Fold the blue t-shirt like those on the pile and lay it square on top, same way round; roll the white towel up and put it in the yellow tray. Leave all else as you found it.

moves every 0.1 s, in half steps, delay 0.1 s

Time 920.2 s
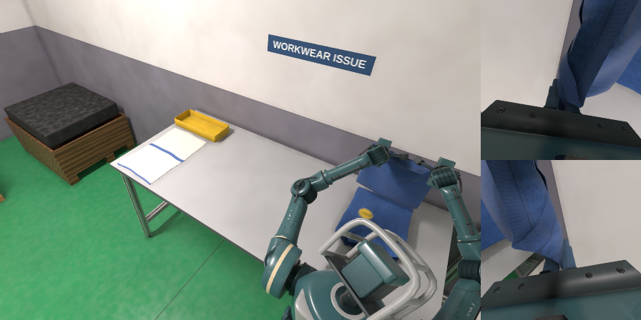C541 R694687453551547572528412538007e680703352 L653689482551547572473588462009e562705437

hold
hold
hold
hold
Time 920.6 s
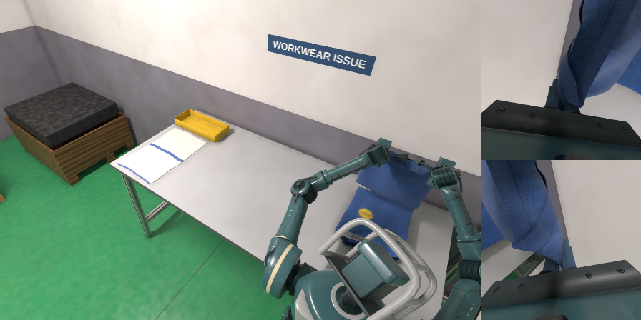C541 R694687453551547572528412538007e680703352 L653689482551547572473588462009e562705437

hold
hold
hold
hold
hold
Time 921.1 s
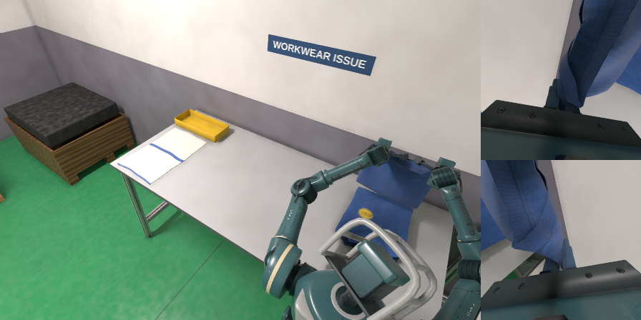C541 R694687453551547572528412538007e680703352 L653689482551547572473588462009e562705437

hold
hold
R509502508501500499500 L509502508501500499500
R516504515504500496500 L515504517506500497500
R519508521507500496500 L519506521507500496500
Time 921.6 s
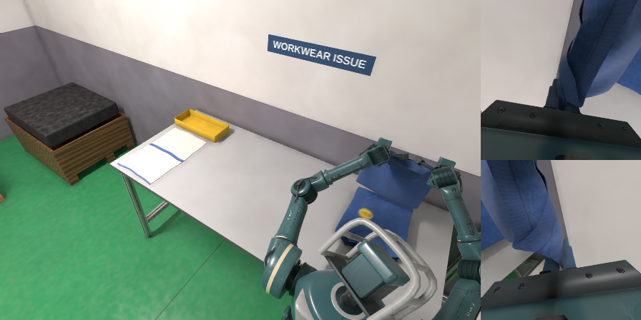C541 R695687454551546572527411538007e680704352 L654689483552546572474589463009e563705437

R517506519507500496500 L517506519507500496500
R517506519507500496500 L517506519506500497500
R517504519506500494500 L517504519506500497500
R519506521504500496500 L517504519507500496500
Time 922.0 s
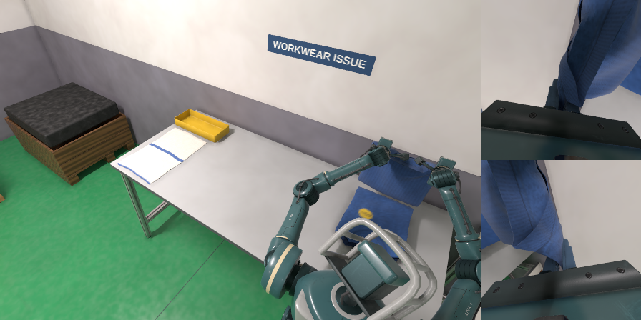C541 R699689458553540575524409533007e679706353 L658690488553541574476591467009e565706436

R517504519507500496500 L517504519506500494500
R517504519507500496500 L519504518506500494500
R517506517506500497500 L517506517506500497500
R512512511503500497500 L510512513504500498500
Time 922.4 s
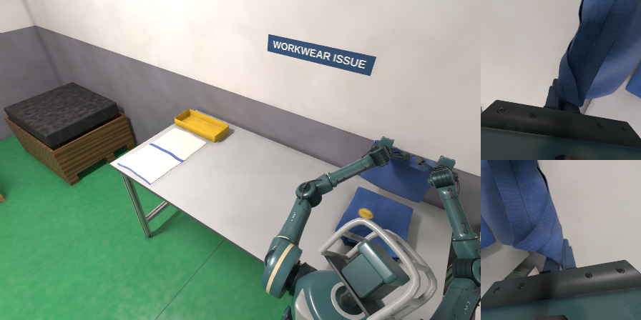C541 R703690462554536576521407529007e678707355 L661691492554536576479593471009e567707435

R503516503 L504516504
R500518500 L500518500
R501518499 L499518499
R500520500 L500520500
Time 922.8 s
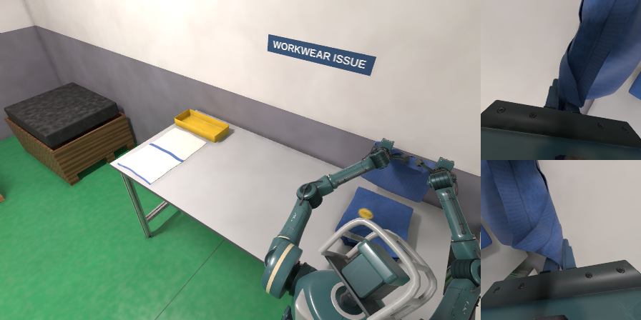C541 R704693464555534576520406528007e679709355 L663695493554534577480594472009e567710435

R499520499 L500520500
R494522494 L494522494
R493524487 L490524487
R490526485 L490526485
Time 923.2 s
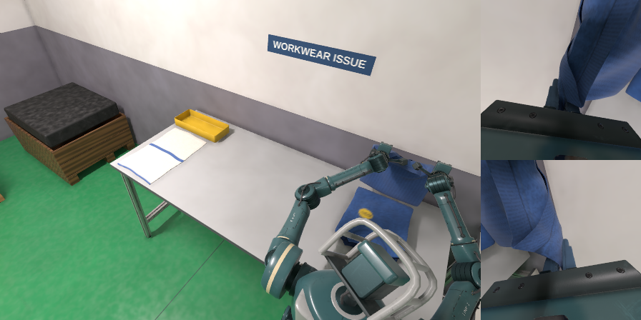C541 R704697463554534576520406528007e681712354 L662699493554534577480594472009e566713437

R490526485 L491526486
R491526486500500500500 L491524486
R490524485 L488526486
R485528481 L485528481
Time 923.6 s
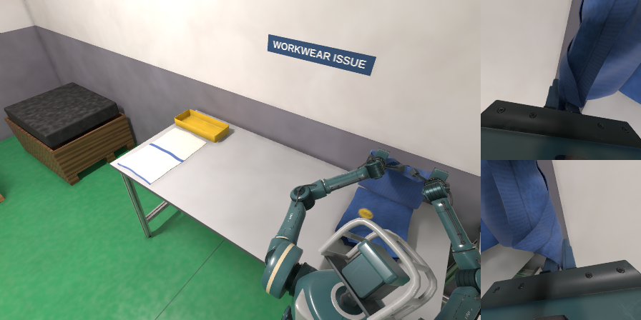C541 R702703460554534577520406528007e684716350 L660705490554534577480594472009e562717439

R482530475 L484530476
R482530475 L484528473
R482528475 L481530474e476516510
R481528474 L481530474e475512509
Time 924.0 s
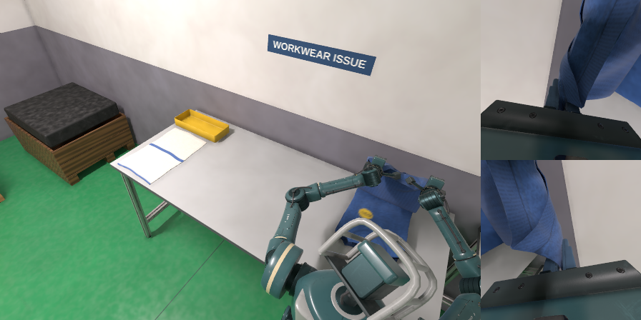C541 R698709455554534577520406528007e688721346 L657711485554534577480594472009e557722441

R481528474e515512478 L481530474
R481530474 L482530475
R481528474 L482528475
R481532474 L481530474
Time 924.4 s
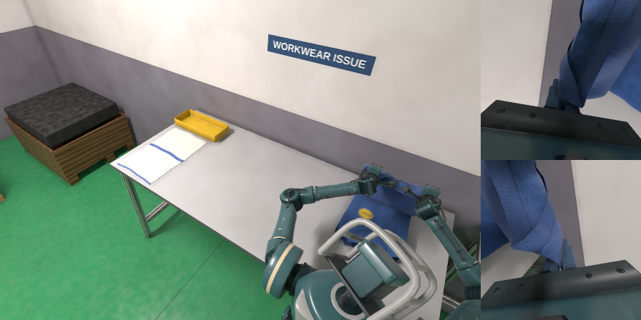C541 R693717449554534577520406528007e691725340 L652718478554534577480594472009e551726443

R484530473 L481530474
R481530474 L482530475
R482526475 L484528476
R490516485 L490516485
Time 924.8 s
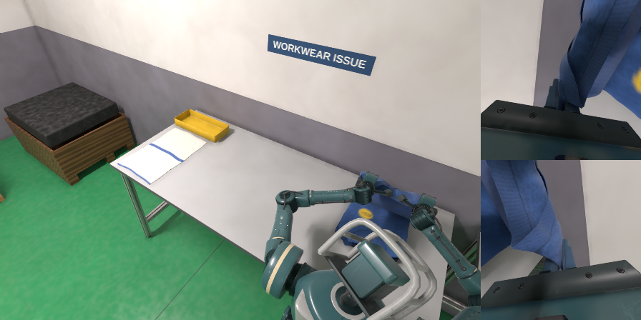C541 R690722443554534577520406528007e693728337 L648724473554534577480594472009e548730444

L496506496
hold
hold
R499500501
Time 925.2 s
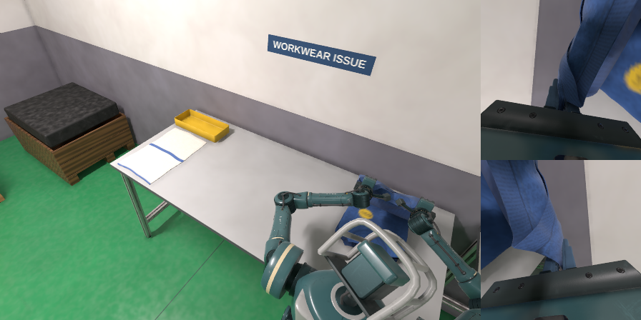C541 R689724442554534577520406528007e693730336 L647726471554534577480594472009e547731444

hold
hold
L500498497
hold
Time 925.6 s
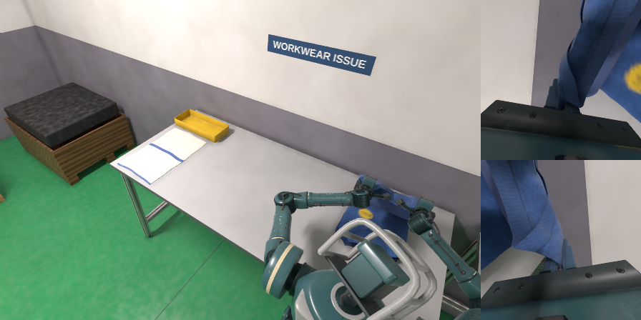C541 R689724442554534577520406528007e693730336 L647726471554534577480594472009e547731444

hold
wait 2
R493512487 L491512489
R484526476 L485524478
R482530472 L481530474
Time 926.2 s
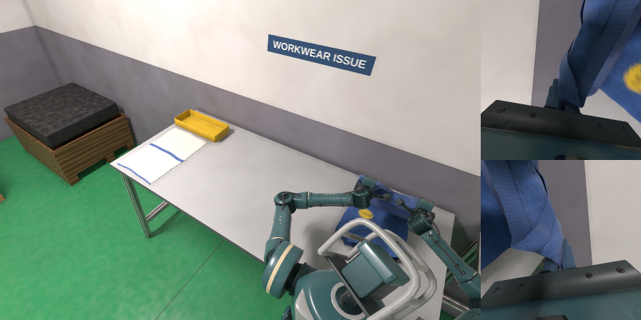C541 R687726440554534577520406528007e694731335 L646728469554534577480594472009e546732444

R484528473 L481530474
R484530473 L482530475
R481528474 L484530473
R481528474 L482530472
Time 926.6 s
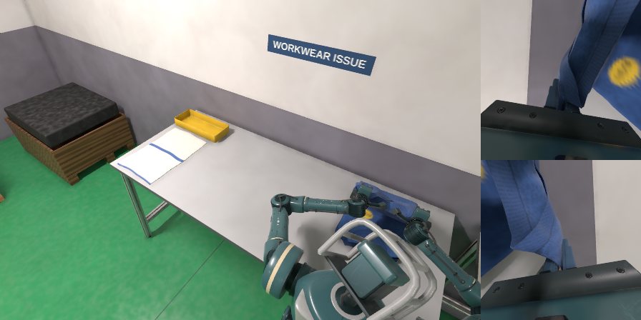C541 R684733434554534577520406528007e695735331 L642734463554534577480594472009e543736444

R482528475 L481530474
R482530475 L482530475
R482530472 L484528473
R482530472499502499500 L482530472
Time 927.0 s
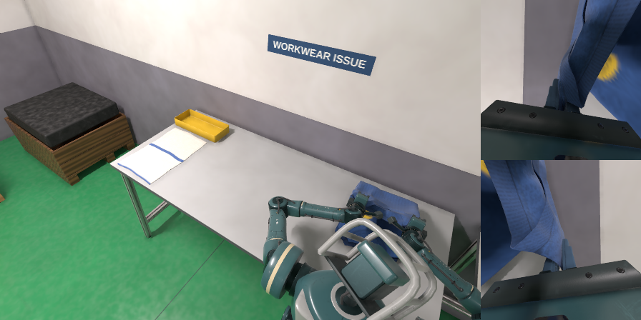C541 R680738429554534577520406528007e696738329 L638740458554534577480594472009e540739444

R482528475 L482528475
R484526479500500500500 L484526479
R488524480 L488524480
R491522483 L490524482
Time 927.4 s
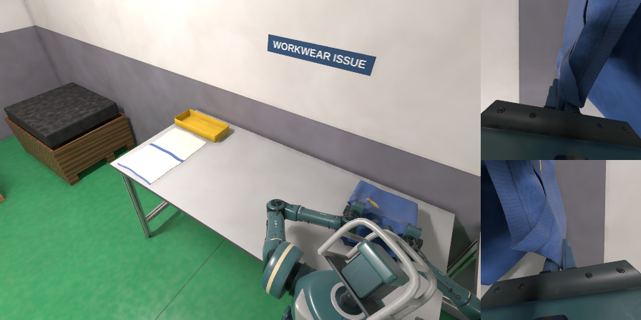C541 R676745424554534577520406528007e696741326 L635746453554534577480594472009e538743443

R490522485 L490522485
R488522483e501506490 L490522485
R488522483e503506489 L491522483
R490522485e500508492 L491522483
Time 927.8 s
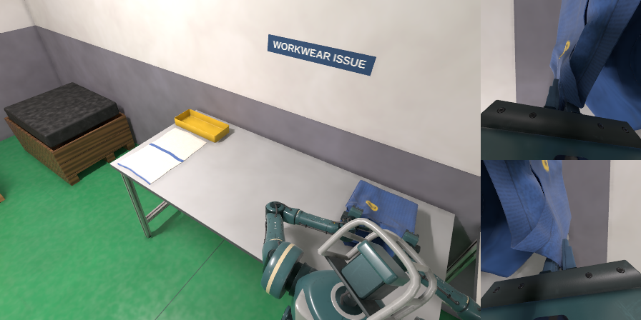C541 R674750420554534577520406528007e696743324 L632751449554534577480594472009e537746442

R490522485 L490524482
R490522482 L488522483
R490522482 L490522485
R493518487501500499500 L493520487
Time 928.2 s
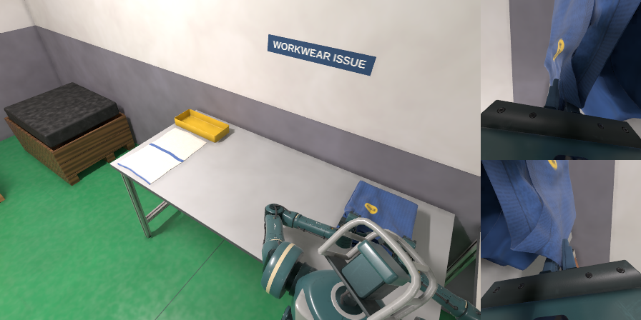C541 R672754416554534577520406528007e696746322 L630756446554534577480594472009e536749441

R494516492 L494516492501500499500
R494514492501500499500 L494514492503500497500
R494512492503500497500 L494514492
R494512492 L494512492503500500500
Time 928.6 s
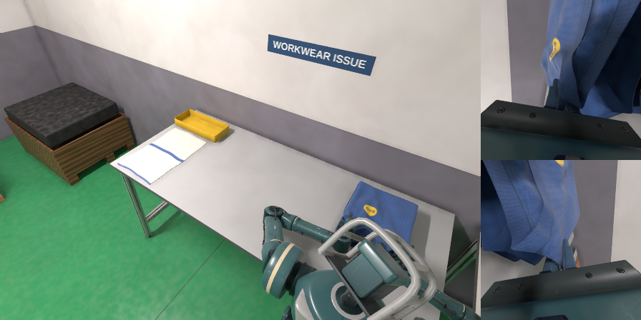C541 R670758414555533577519406527007e695748320 L629760443555533577481595473009e535751440

R494512494501500499500 L496512493503500500500
R497508497501500499500 L497508497501500499500
hold
hold
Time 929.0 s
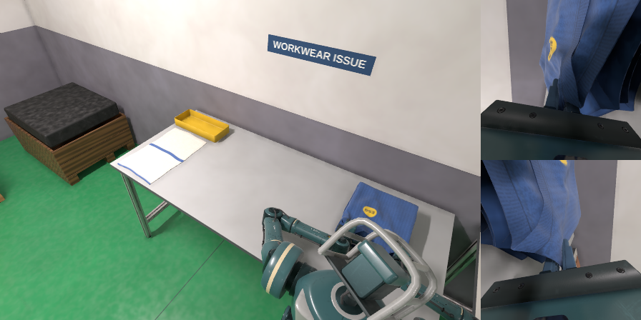C541 R669761413555531578518405525007e695750319 L628762442555531578482595475009e534753440

hold
R503500497 L497502500
R504502496500500500505 L494502503500500500503
R501500496 L496498502
R498496496500500500513 L497494497500500500512
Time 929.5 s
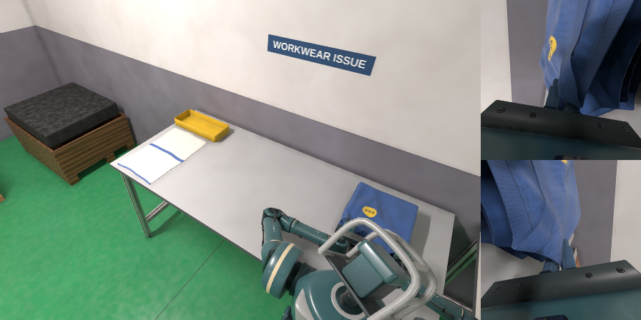C541 R670761412555531578518405525011e695750318 L627762442555531578482595475012e533753440

R498492496 L498492496
R499492499 L499492499
R499496499 L499496499
R499498499 Le499494504
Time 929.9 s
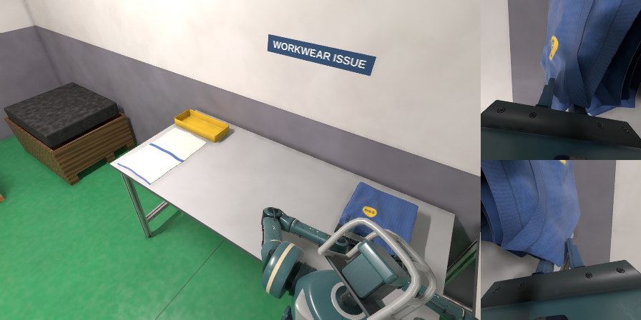C541 R669759412555531578518405525024e695749318 L627761442555531578482595475024e533752440

R496498493 L496500493
R493498487499500501500 L490498487499500501500
R490500482 L487500485
R490500482499500501500 L487500485499500501500
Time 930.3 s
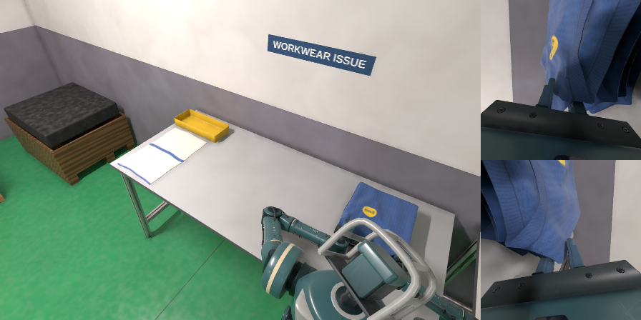C541 R668759410555532577518405526024e695750318 L625761440555532577482595474024e533752440

R491500483 L487500485499500501500
R491498483497500500500 L487500485497500503500
R488500483496500502500 L487500485
R490500485 L488500486497500500500
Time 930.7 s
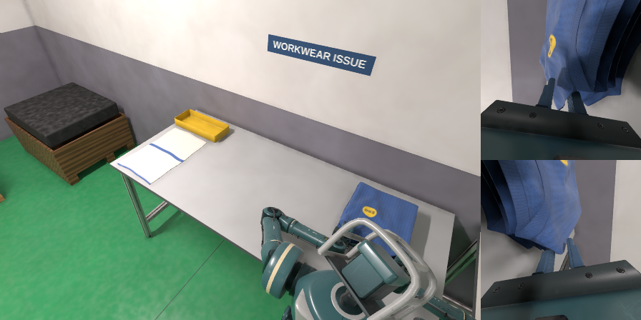C541 R666759406555533577519406527024e695750317 L622761437555533577480594473024e533753440

R493500490 L493500490
hold
R500500500
hold
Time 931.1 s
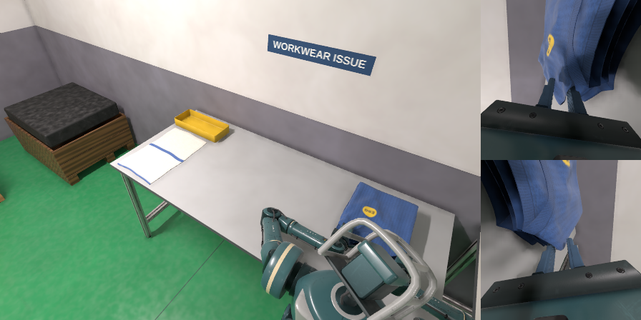C541 R665759404554534577520406528024e695750317 L621761435555534576480594472024e533753440

hold
B495500500
B482500500
B466500500
B454500500
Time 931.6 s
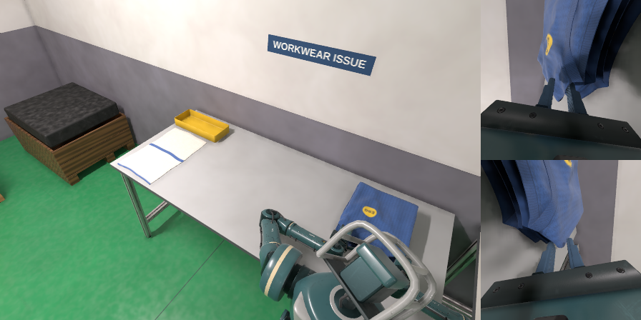C541 R662759400554534577520406528024e694750314 L618761431555534576480594472024e531753437

B449500500
B452500500
B461500499
B475500499
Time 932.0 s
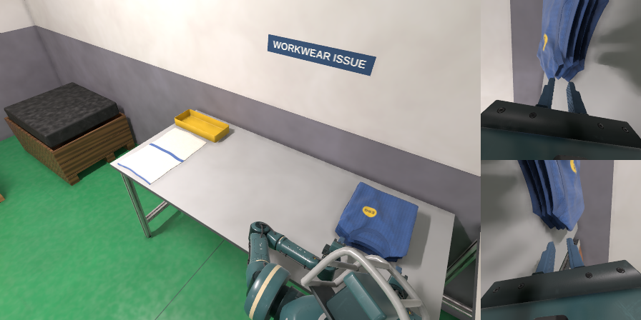C541 R650759382554534577519406528024e681750298 L606760414555534576480594472024e519753421

hold
hold
hold
hold
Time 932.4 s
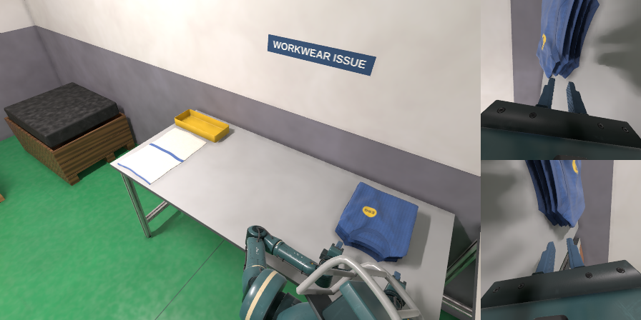C541 R648759379554534577520406528024e678750292 L604761411555534576480594472024e515753416

hold
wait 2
B500501500
B500502500
B500503500
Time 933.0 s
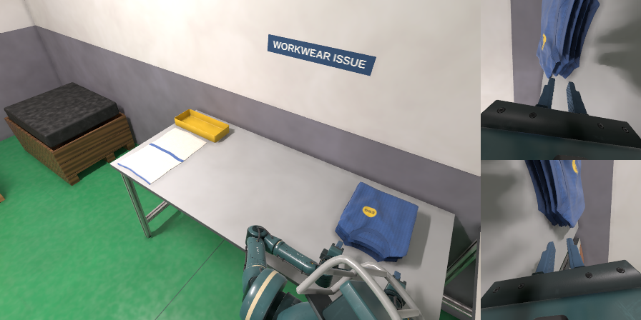C541 R648759379554534577520406528024e678750292 L604761410555534576480594472024e515753416

B499504500
B499506500
B499507500
B499508500
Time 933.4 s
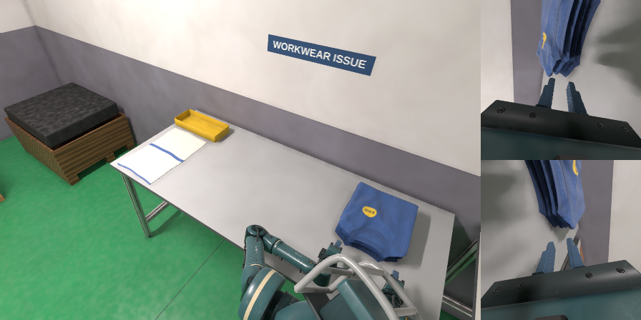C541 R646759380554534577520406528024e675750294 L602761412555534576480594472024e513753417

B499509500
B499510500
B498511500
B498513500
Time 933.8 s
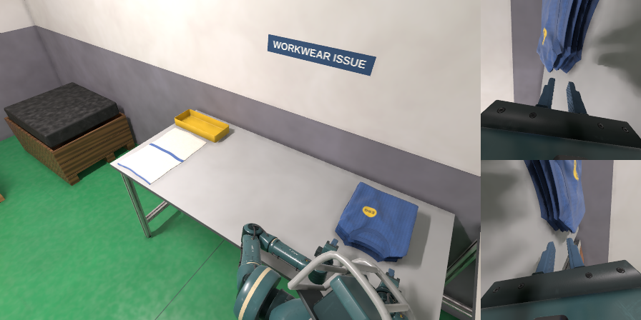C541 R643759382554534577520406528024e673750295 L599761413555534576480594472024e510753418

B498514500
B498515500
B498516500
B498517500
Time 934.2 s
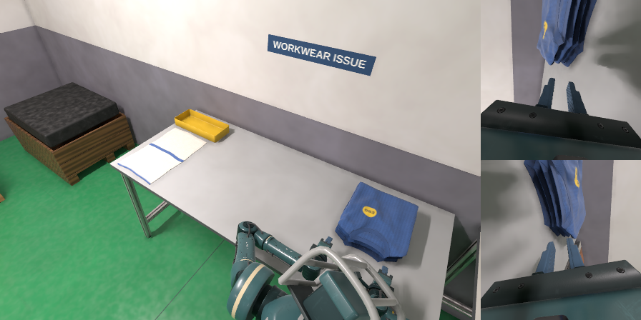C541 R637759385554534577520406528024e667750298 L593761416555534576480594472024e505753421

B498518500
B497519500
B497520500
B497521500
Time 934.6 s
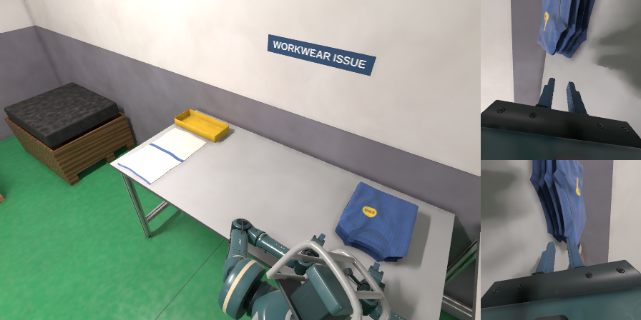C541 R630759389554534577520406528024e660750302 L586761420555534576480594472024e498753425

B497523499
B497524499
B497524500
B497525500
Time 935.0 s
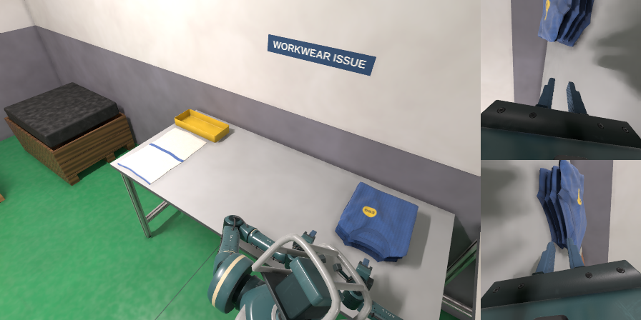C541 R621759393555534577520406528024e652750306 L578761424555534576480594472024e489753430

B496526500
B496527500
B496528500
B496529500
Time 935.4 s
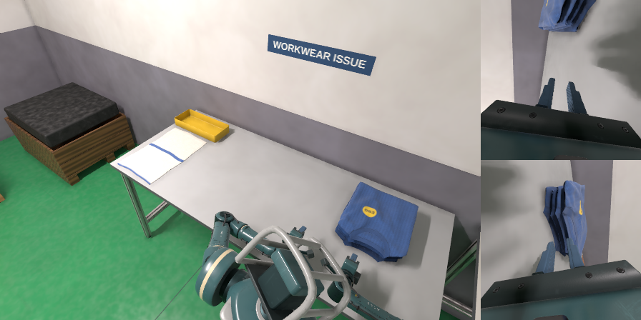C541 R610759399555534577520406528024e639750313 L566761430555534576480594472024e476753436

B496530500
B496531500
B496532500
B496532500
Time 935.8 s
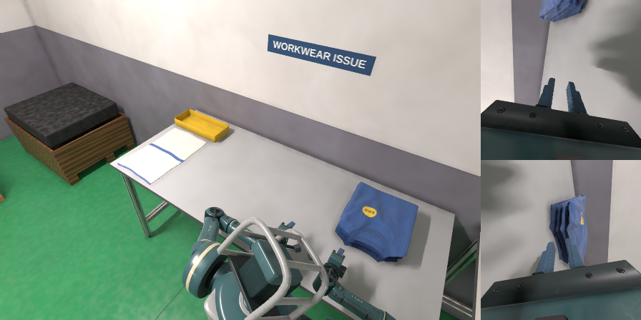C541 R600759405555534577520406528024e630750318 L556761436555534576480594472024e467753441

B496533500
B495533500
B495534500
B495535499
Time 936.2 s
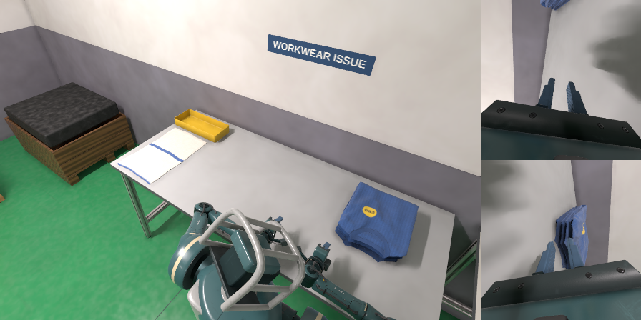C541 R587759412555534577520406528024e617750325 L543761443555534576480594472024e455753448

B496536499
B495536500
B495537500
B495537500
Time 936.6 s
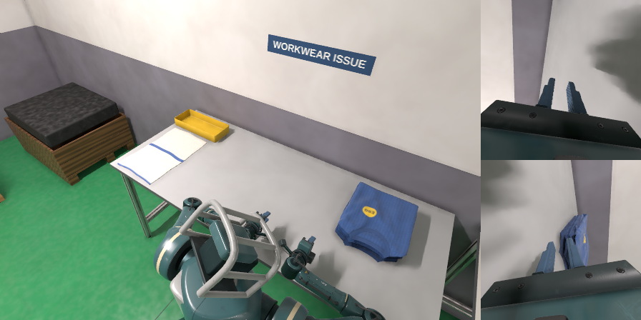C541 R573759419555534576520406528024e603750332 L529761450555534576480594472024e441753456

B495538500
B495538500
B495539500
B495539500
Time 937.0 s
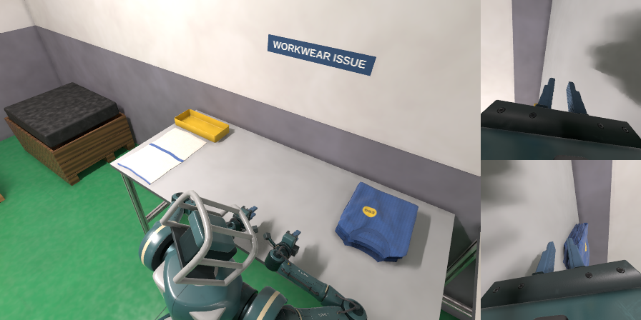C541 R556759428555534576520406528024e584750342 L512761459555534576480594472024e422753465

B495540500
B494540499
B494540499
B494540500
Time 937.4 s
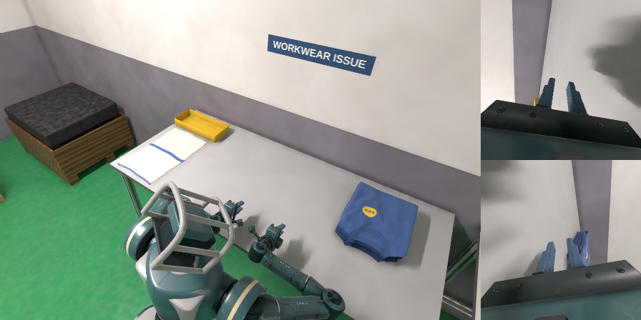C541 R543759435555534576520406528024e573750348 L499761466555534576480594472024e411753472

B495540500
B495541500
B495541500
B494541500
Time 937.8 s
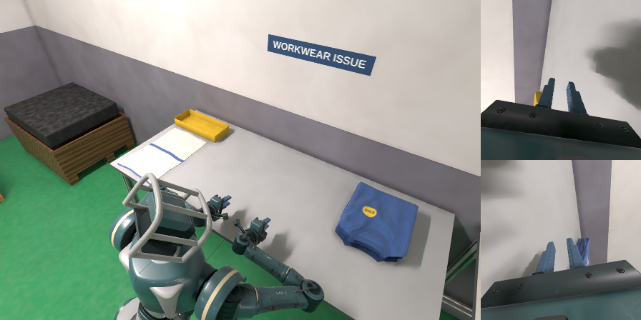C541 R527759443555534576520406528024e557750356 L483761475555534576480594472024e395753480

B494541500
B494542500
B495542500
B495541500
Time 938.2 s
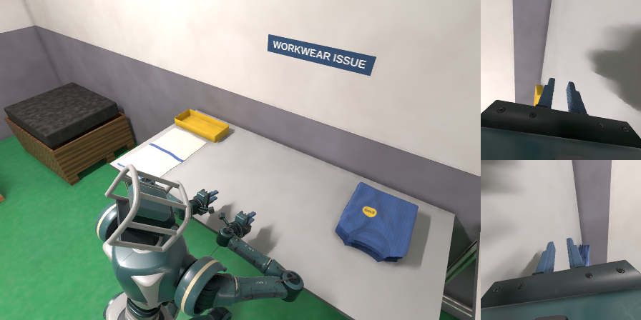C541 R509759453555534576520406528024e536750367 L465761484555534576480594472024e375753491

B495541499
B494541499
B494541500
B494541500
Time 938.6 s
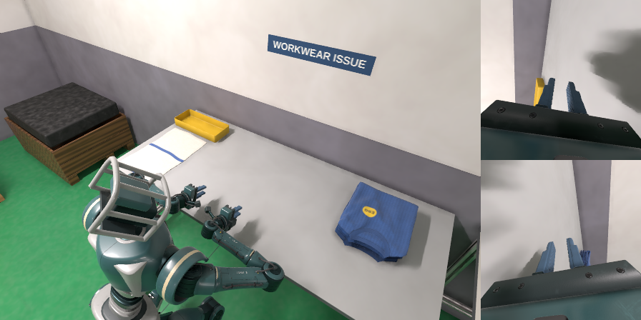C541 R495759460555534576520406528024e524750373 L451761492555534576480594472024e363753498

B495541500
B495540500
B495540500
B494540500
